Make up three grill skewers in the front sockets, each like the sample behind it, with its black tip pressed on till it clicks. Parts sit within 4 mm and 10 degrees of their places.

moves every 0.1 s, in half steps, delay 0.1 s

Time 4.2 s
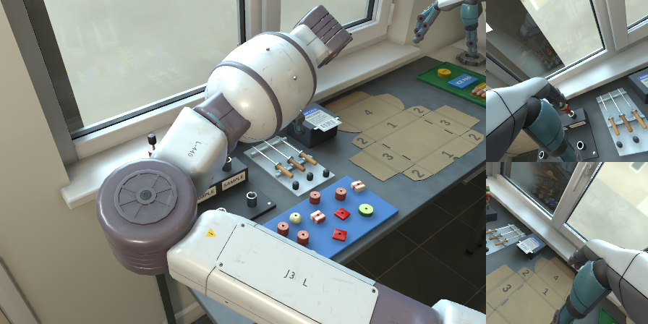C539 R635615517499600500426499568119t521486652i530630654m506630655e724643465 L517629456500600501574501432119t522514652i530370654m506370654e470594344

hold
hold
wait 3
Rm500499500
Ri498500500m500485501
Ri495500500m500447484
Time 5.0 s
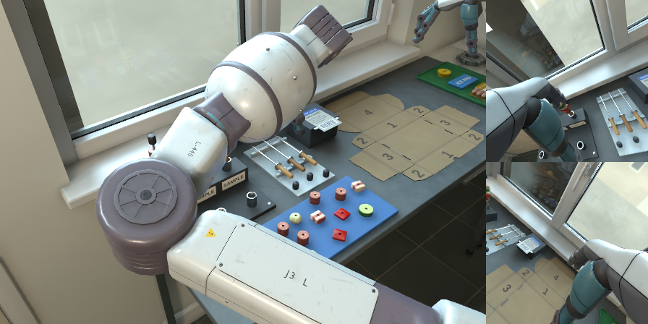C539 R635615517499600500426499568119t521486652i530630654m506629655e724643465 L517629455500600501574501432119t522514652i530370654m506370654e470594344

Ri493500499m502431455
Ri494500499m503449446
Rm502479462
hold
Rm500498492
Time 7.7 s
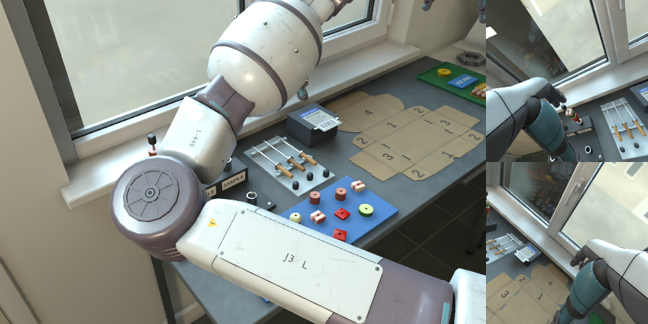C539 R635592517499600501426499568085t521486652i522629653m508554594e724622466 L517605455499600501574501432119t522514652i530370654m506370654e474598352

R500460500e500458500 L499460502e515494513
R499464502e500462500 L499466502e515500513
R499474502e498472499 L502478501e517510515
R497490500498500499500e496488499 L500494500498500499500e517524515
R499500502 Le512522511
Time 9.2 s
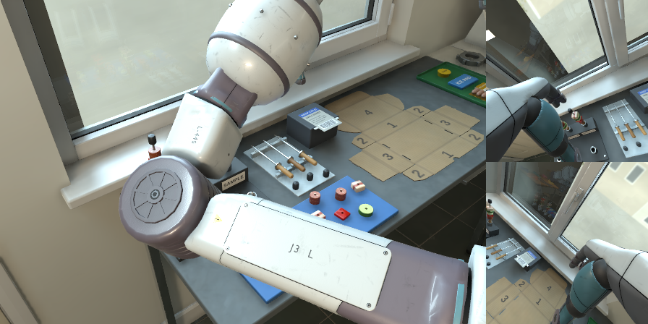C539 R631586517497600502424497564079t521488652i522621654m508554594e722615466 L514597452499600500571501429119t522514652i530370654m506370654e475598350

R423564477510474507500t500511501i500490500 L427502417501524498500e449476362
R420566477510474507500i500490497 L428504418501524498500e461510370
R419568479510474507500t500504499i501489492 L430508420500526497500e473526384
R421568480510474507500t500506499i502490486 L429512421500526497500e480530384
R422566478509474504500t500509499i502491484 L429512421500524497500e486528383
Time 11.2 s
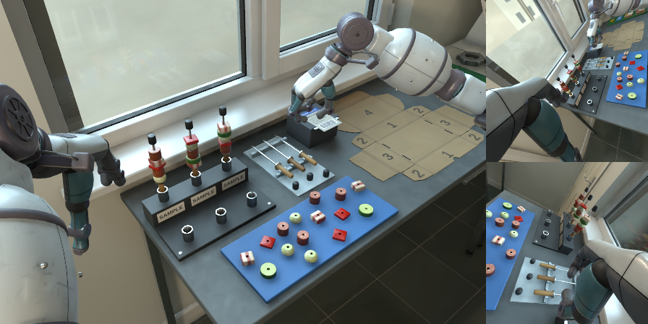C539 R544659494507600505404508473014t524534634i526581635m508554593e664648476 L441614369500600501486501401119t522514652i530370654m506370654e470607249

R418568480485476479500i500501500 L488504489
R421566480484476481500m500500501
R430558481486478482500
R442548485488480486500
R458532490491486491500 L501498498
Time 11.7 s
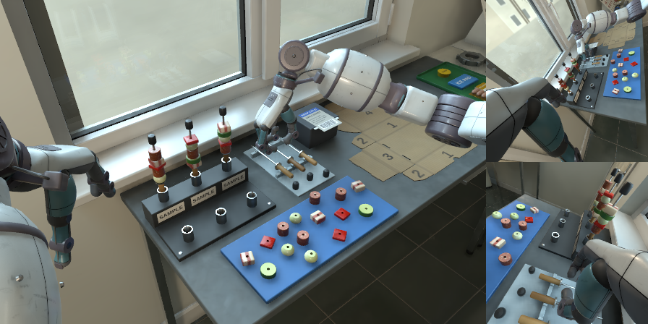C539 R524677488526596493415519450012t524536634i526581635m508554593e631650474 L437615366499600500482500402119t522514652i530370654m506370654e471607248

R476520492496492495500
R490508497
hold
R500500500
hold
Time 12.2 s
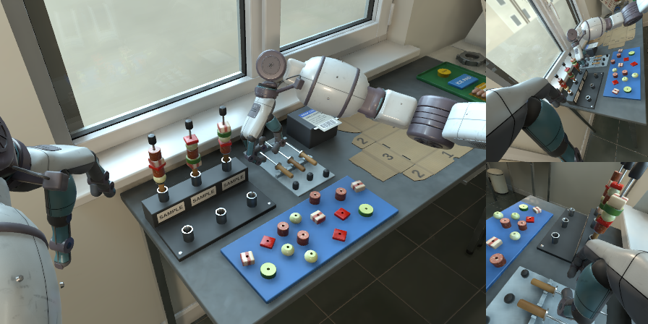C539 R518682486531595491420521443012t524536634i526581635m508554593e621649472 L437615366499600500483500402119t522514652i530370654m506370654e471607248

hold
Re505490506
Re513470519
Re518454530
Re519450531
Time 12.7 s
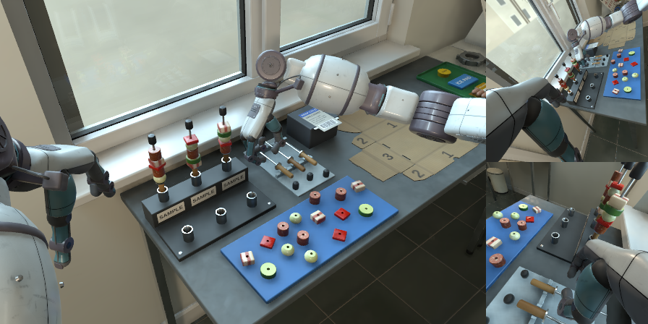C539 R517682486531595492420521443012t524536634i526581635m508554593e622646474 L437615366499600501483500402119t522514652i530370654m506370654e471607247

Re518450530
R500500500e516448526
Re512448524
Re511446523
Re508448520
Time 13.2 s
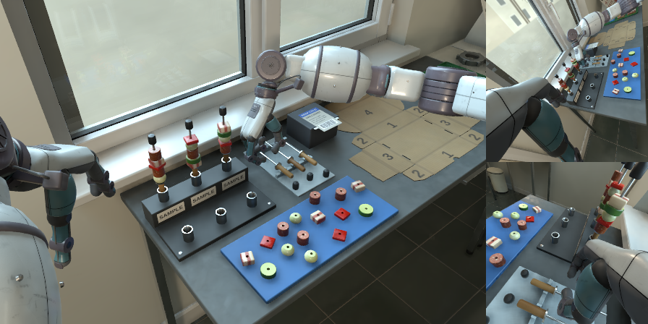C539 R517682486531595492420521443012t524536634i526581635m508554593e626632481 L437615366499600501483500402119t522514652i530370654m506370654e471607247

Re506448519
R500500500e503446517
Re499446514
Re499446512
Re497448510
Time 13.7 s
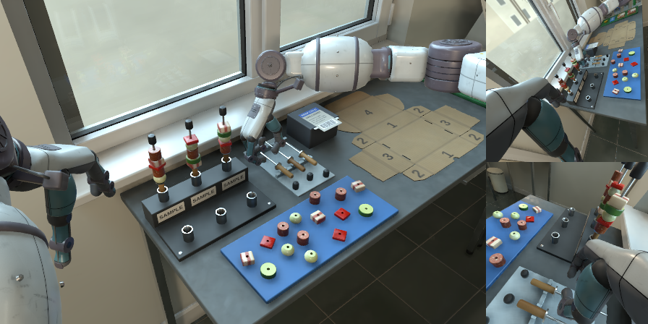C539 R517682486531595492420521443012t525536634i526581635m508554593e628617486 L437615366499600500483500402119t522514652i530370654m506370654e471607248

Re496448509
Re495454506
hold
R500500500498500499500
hold
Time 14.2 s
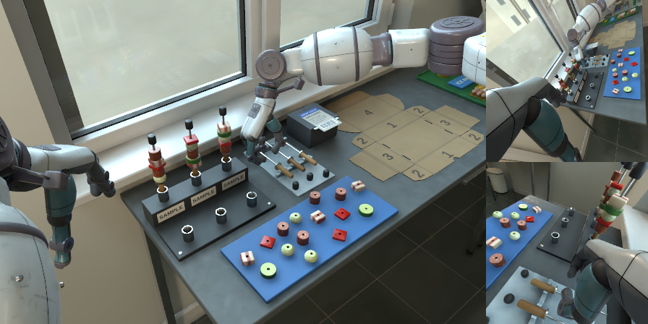C539 R517682486531595491420520444012t525536634i526581635m508554593e627606488 L437615366499600501483500402119t522514652i530370654m506370654e471607248

hold
hold
R505512504t500502500i500498501
R510524507t499504500i500496501
R511534508t500504500i501495500e506510499
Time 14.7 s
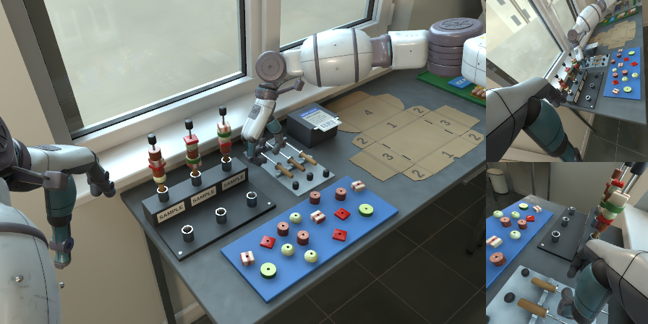C539 R518684487531595491420521443010t525537634i526580636m508554593e627606488 L437615366499600501483500402119t522514652i530370654m506370654e471607248

R510534507i501494500e506508499
R506528505i501494500
R504520501t500502500i500495500
Rt500503500i501494500
Rt500504500i501494500
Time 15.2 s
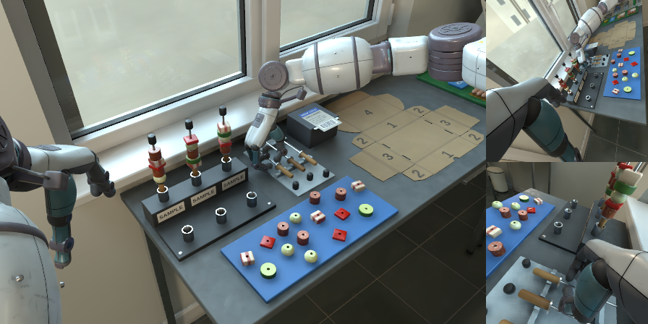C539 R520691488531595491420521443002t524541634i527572636m508554593e627609488 L437615366499600500483500402119t522514652i530370654m506370654e471607248

R500500500t500504500i501494500
Rt500504500
Rt500500499i500499499
Rt500502498i500497498m500500499
Rt501506496i501494496m500499496
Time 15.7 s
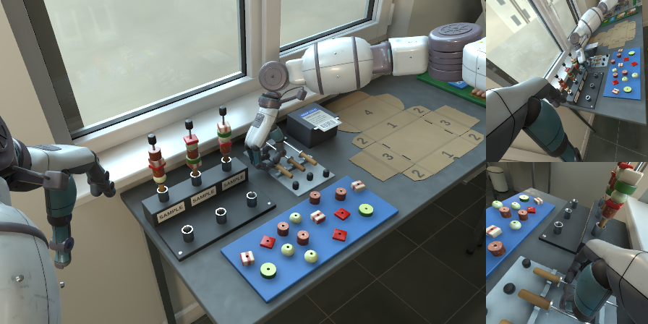C539 R520691488531595491420521443000t524544633i528566636m508554593e627609488 L437615366499600501483500402119t522514652i530370654m506370654e471607248

Rt501508496i501492495
R500496500i501493496m500500496
R500490500m501500496
R497474498m501500496
R495464494502500501500t500508497m500500496
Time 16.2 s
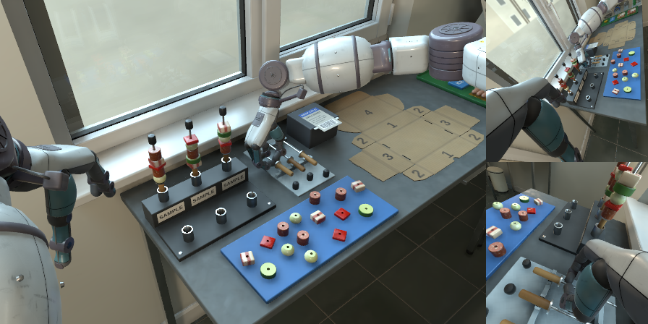C539 R520689488531595491420521443000t525545632i528564634m509554587e628609488 L437615366499600500483500402119t522514652i530370654m506370654e471607248

R493466483510496507500m500500496
R492478470518494513500
R492482460523490516500t502504498i501496498m500500496e529472508
R490478456525488520500t502501500i500498500m500501497e531470508
R488476452526488522500m500502499e530474507
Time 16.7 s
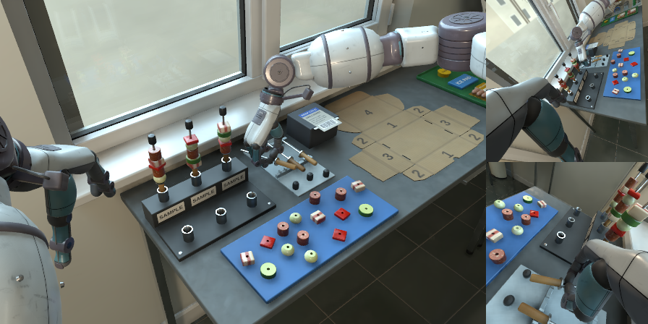C539 R517682482521597506421521442000t523547632i528564634m509554581e632604489 L437615366499600501483500402119t522514652i530370654m506370654e471607247

R491480451526488522500m500501502e525478506
R489480450526486522500t501504498i501497498
R489478450525484520500
R490478449525484520500t501505498i501496498
R490478449524484522500
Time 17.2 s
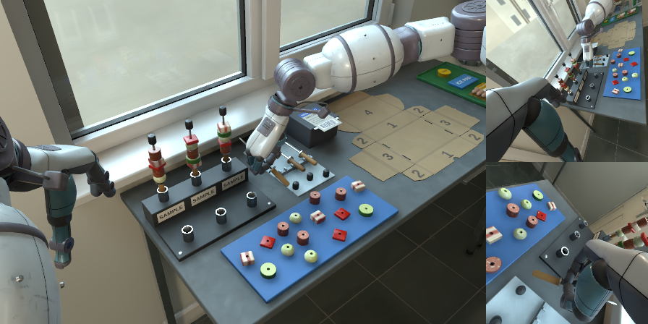C539 R513675468498594535426521437000t525546633i528564635m509555582e639597491 L437615366499600501483500402119t522514652i530370654m506370654e471607248

R489476447522482521500t501506498i501495497m500500499
R489476447522480521500i501494496m500500498e498492499
R487478446522480521500t501507497i501493496e500494500
R485478445521480522500m500501498e494500498
R480480446519480521500
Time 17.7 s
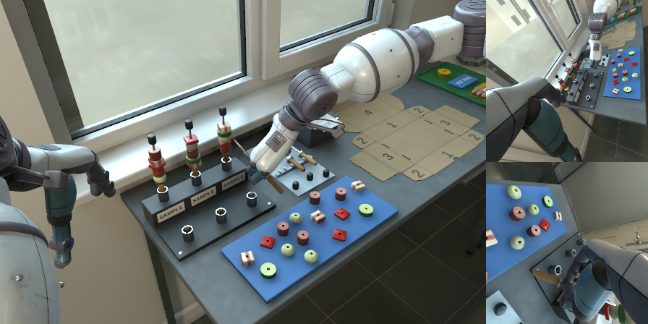C539 R509669455475583550433522429000t525546633i528564635m509555580e640595491 L437615366499600501483500402119t522514652i530370654m506370654e471607248

R473478448518478523500
R465480453515476523500
R457480457515476523500t501508496i501492495
R449482458512476524500e478518496
R445488460508476526500e475520494
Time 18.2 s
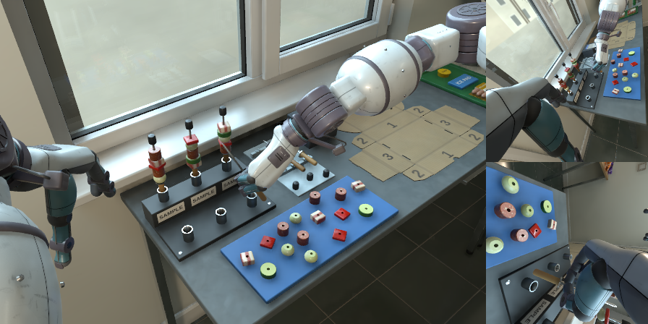C539 R498663442448566554444521420000t524546633i528564635m509556579e636599490 L437615366499600500483500402119t522514652i530370654m506370654e471607248

R441492462506476526500
R440498464503474527500
R436502466501476530500
R435506468498476530500
R436508469495478531500
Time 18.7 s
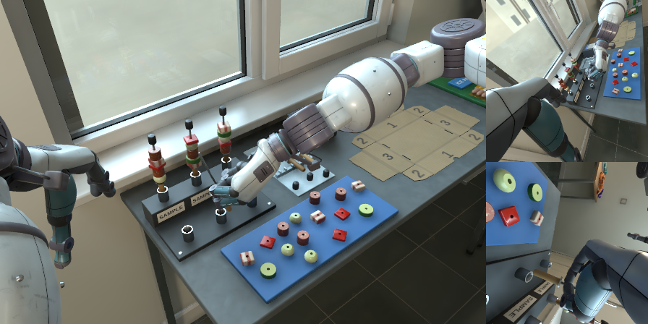C539 R480661432423548541459512410000t524547633i528564635m509556579e628607488 L437615366499600500483500402119t522514652i530370654m506370654e471607248

R436506469495480531500
R444508472494484528500
R453506476495486524500
R467504484495490516500
R479502492496494512500
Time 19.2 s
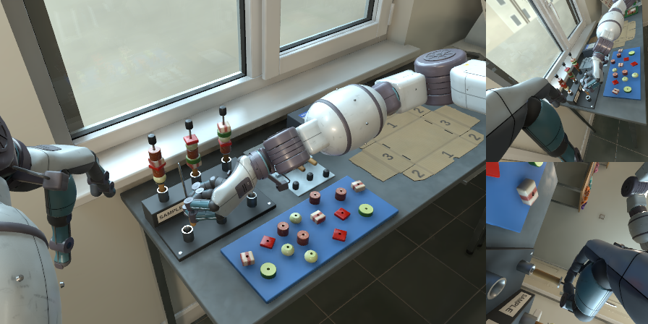C539 R465661423408529526473500404000t524547633i528564635m509556579e622623483 L437615366499600500483500402119t522514652i530370654m506370654e471607248

R491502499
R498502499
hold
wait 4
R500502500
R500508500
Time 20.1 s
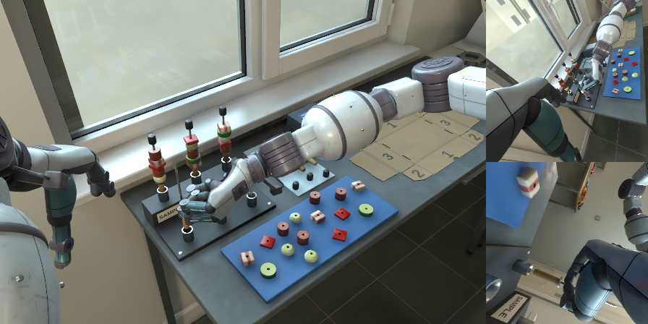C539 R463662422407526524474498403000t524546633i528564635m509556579e620628481 L437615366499600501483500402119t522514652i530370654m506370654e471607248

R500510503
R500510503
R500510500
R500510500
R500510500
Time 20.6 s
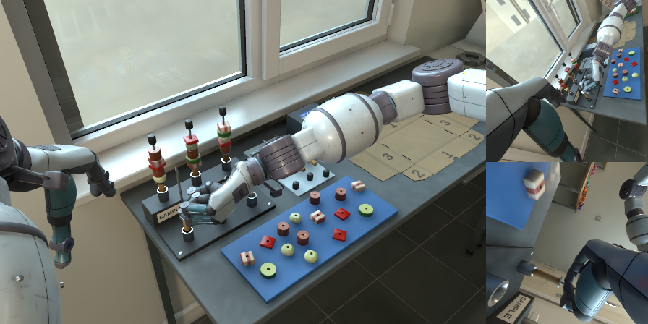C539 R463664423407526524474498403000t524546633i528564635m509556579e621629481 L437615366499600501483500402119t522514652i530370654m506370654e471607248

R500510500
R500510500
R500510500
R501510498
R501510498
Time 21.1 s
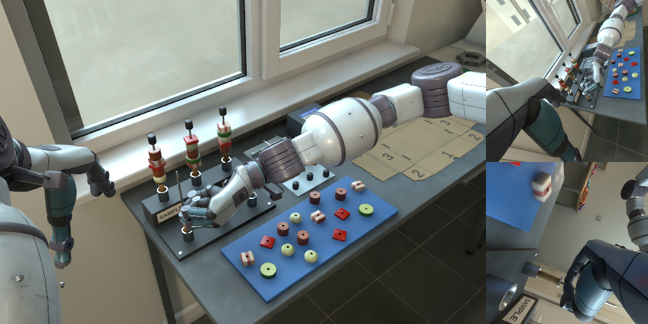C539 R463667423407526524474498403000t524546633i528564635m509556579e621631480 L437615366499600501483500402119t522514652i530370654m506370654e471607248

R500510500
R500510500
R500510500
R500510500
R500510500
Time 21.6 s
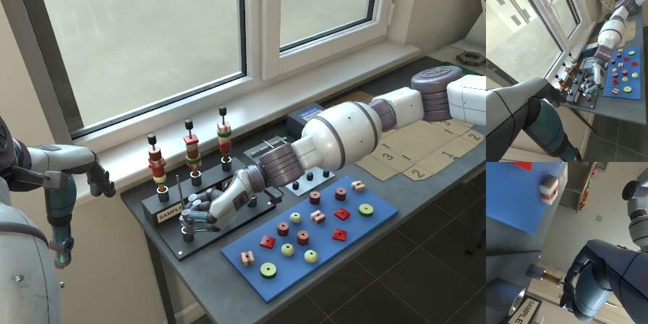C539 R463669423407526524474498403000t524546633i528564635m509556579e621633480 L437615366499600501483500402119t522514652i530370654m506370654e471607248

R500510500
R500510500
hold
hold
hold
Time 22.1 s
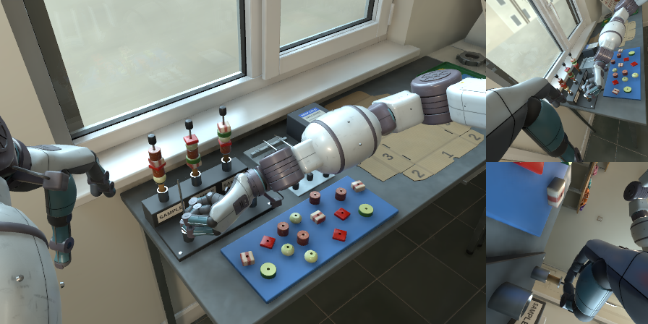C539 R463672423407526524474498403000t524546633i528564635m509556579e621635479 L437615366499600501483500402119t522514652i530370654m506370654e471607248

R503500500t501503498i501497498
Rt500499500i500501500
hold
R503500500t500499500
R508500499t500498500i499503500m500499503
R522500496t500494500i499508500m500499507
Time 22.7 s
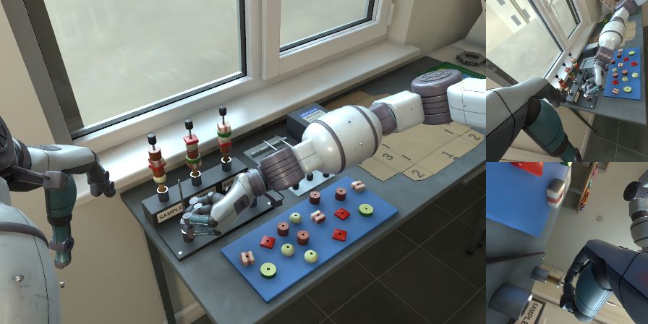C539 R463672422407526524474498403000t524546633i528565636m509556579e622635479 L437615366499600501483500402119t522514652i530370654m506370654e471607248

R535500496t500491500i499511500m500500507
R532500496491504496500t500490500i499512500m500500507
R520500500479510488500t500489501i499511500m500499506
R513502502476512482500t500489501i499511500m500499505
R513502502474514481500t499489502i498511500
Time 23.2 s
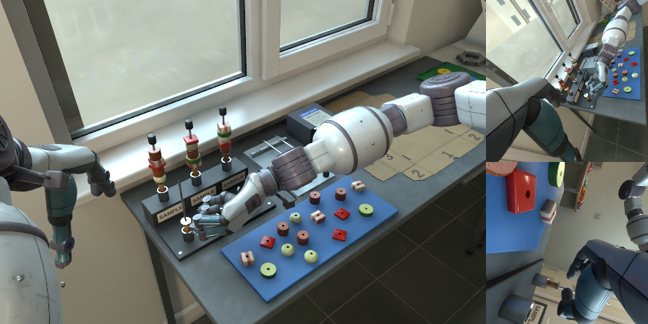C539 R470672422409532525471492405013t524534633i526580635m509555589e628637480 L438615366499600501483500402119t522514652i530370654m506370654e471607247

R515500503471514482500t498489508i498511502m500500502
R518500506472514480500t498494506i499507503
R517500507474514481500t499497502i499504502
R515500506474514481500t500500498
R516504505474516478500t501501497
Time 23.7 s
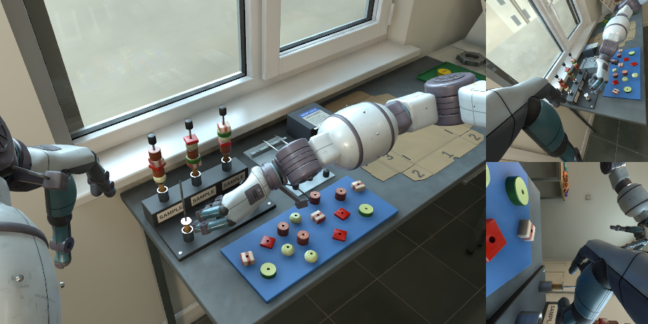C539 R475673423420554526456475414033t522520640i524594638m509554593e631638480 L437615366499600501483500402119t522514652i530370654m506370654e471607248

R516502505474516478500
R516502505475516480500
R517502507476516478500
R517502507476516478500
R518502506476516478500
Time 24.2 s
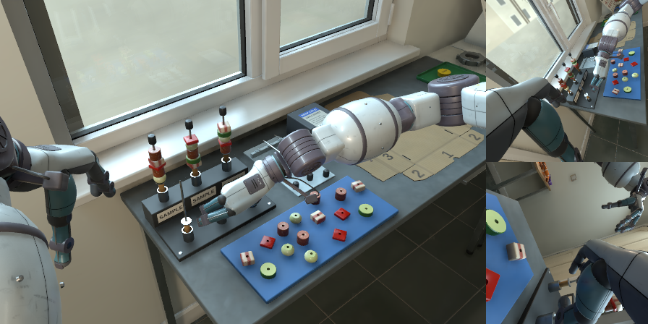C539 R480675424436574521438466429032t523521637i524595638m509554593e633638480 L437615366499600501483500402119t522514652i530370654m506370654e471607247

R518504506476518478500
R517502507478518479500
R520504507479518478500
R520502507479518478500
R520502507479518478500
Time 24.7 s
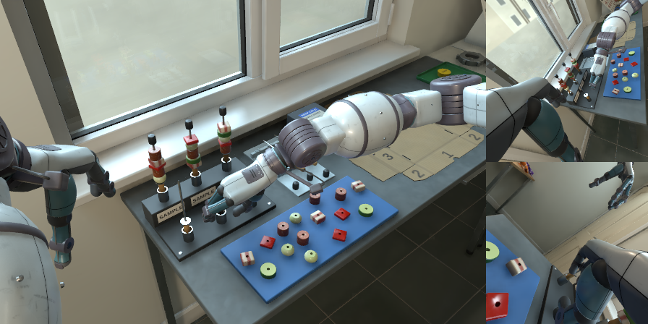C539 R486676426456589511421467449032t523522637i524595638m509554593e634638480 L437615366499600501483500402119t522514652i530370654m506370654e471607247

R521502508479520478500
R521502508480520476500
R523504506482520477500
R523504506482522477500e500492503
R525504506482524477500e502492504
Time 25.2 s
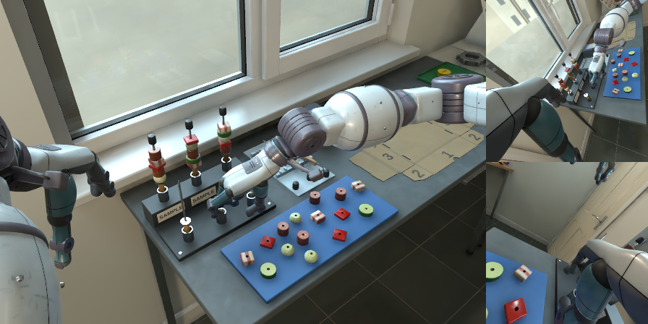C539 R493678427477597499407477470032t523521637i524595638m509554593e634638481 L437615366499600501483500402119t522514652i530370654m506370654e471607247

R527502507484524478500
R530504507485524479500
R530504507487526481500
R531506505487528481500
R534504507488528482500
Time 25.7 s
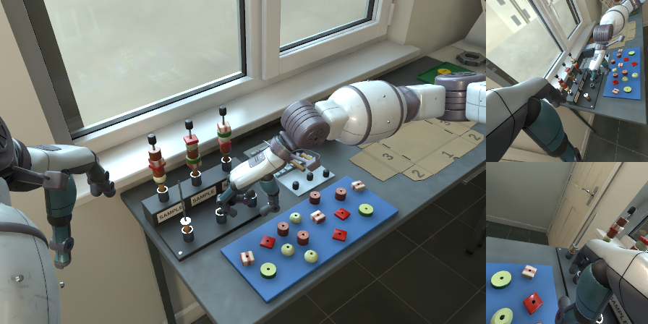C539 R502679428494599487400494496032t523521637i524595638m509554593e636637481 L437615366499600501483500402119t522514652i530370654m506370654e471607248

R537504507490530483500
R539504508492532487500
R540504507493534490500e528500503
R541504505495534494500e532500503
R541504508497536498500
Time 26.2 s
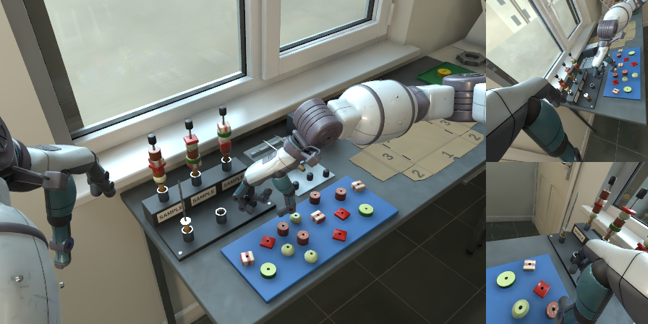C539 R512680430502597477404508525032t523521637i524595638m509554593e642637482 L437615366499600501483500402119t522514652i530370654m506370654e471607247

R544506507496536502500
R544506507498534506500
R543506506499534509500
R541506505497532510500
R536504504498526513500
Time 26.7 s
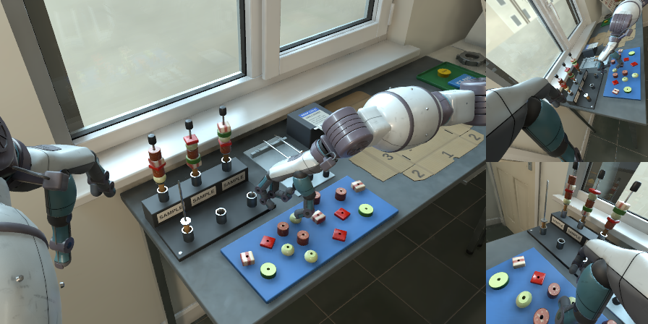C539 R523681431490596475417506556032t523522637i524595638m509554593e654641481 L437615366499600501483500402119t522514652i530370654m506370654e471607247

R531502505499522512500e545506493
R522504504499516509500
R513504502498510506500
hold
hold
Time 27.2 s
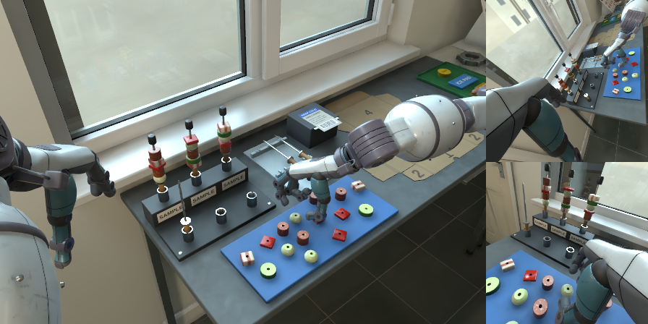C539 R530682432476594476429500570032t523521637i524595638m509554593e665644478 L437615366499600501483500402119t522514652i530370654m506370654e471607247

R500500500
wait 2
Rt501502497i501498497
R499506502t501505496i501495497
R499510502500502500500i501495498
R499512502t500499501i500501500
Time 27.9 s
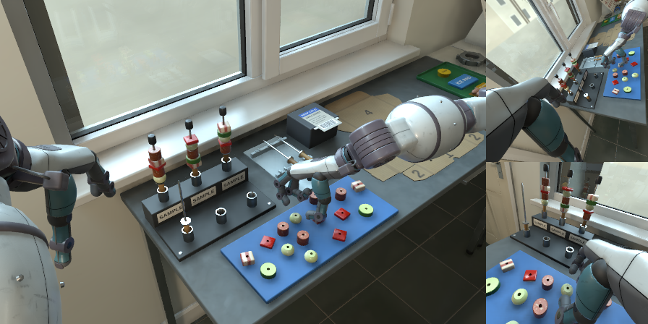C539 R530683433476594476429500570027t524525634i525591635m509554593e666644478 L437615366499600501483500402119t522514652i530370654m506370654e471607247

R499512502t500501499i500498499m500500499
R498510503t500499500i500499500m499500500
R498510503t500502499
R499512502t500503499i500496499m500500499
R500512500t500502500i500499500m500500501
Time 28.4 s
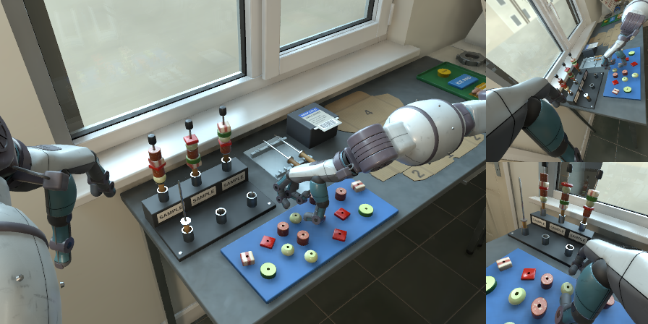C539 R530685433476594476429500571026t524525633i525589635m508554593e666645478 L437615366499600501483500402119t522514652i530370654m506370654e471606247

R499510502i500501500
R499510502m500500501
R500512503
R500512500
R500512500499500502500
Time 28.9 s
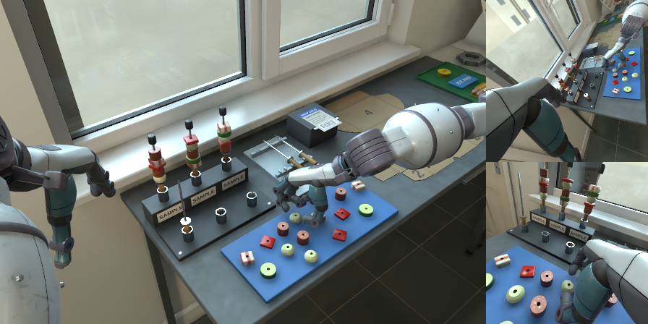C539 R530689434476594476429500571024t524528633i525589635m508554593e666646477 L437615366499600501483500402119t522514652i530370654m506370654e471607247

R499512502
R500510503
R500510500
R500510500
R499512502e497500500
